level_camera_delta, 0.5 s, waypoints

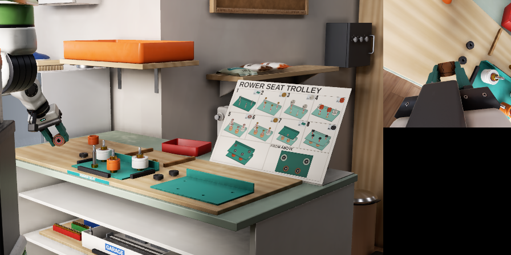R -438 370 1884, 32 81 48, 94 -35 -4, 38. Base. Camera 449, 0 17 98, 100 0 0

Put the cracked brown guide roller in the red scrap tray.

R478536519544543530489 B500500500
